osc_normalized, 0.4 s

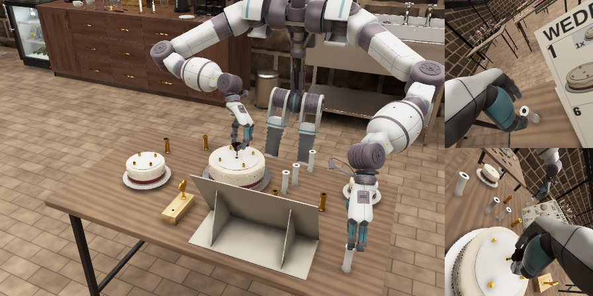R 508 -76 929, 24 -13 -96, 49 87 1, 36, tips 21 29 153, 30 85 155, 6 87 155. L 847 456 900, -1 0 -100, -96 -28 0, 49, tips 22 -23 153, 30 -93 155, 6 -93 154. Base. Camera 1826 502 1750, -77 -38 -51, -44 90 -1

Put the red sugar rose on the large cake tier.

[0.007, 0.003, -0.016, 0.000, 0.000, 0.000, 0.65, 0.000, 0.000, 0.000, 0.000, 0.000, 0.000, 0.000, 0.000, 0.000, 0.000, 0.000, 0.000, 0.000, 0.000, 0.000, 0.17, 0.000, 0.000, 0.000, 0.000, 0.000, 0.000, 0.000, 0.000, 0.000, 0.000, 0.000, 0.000]
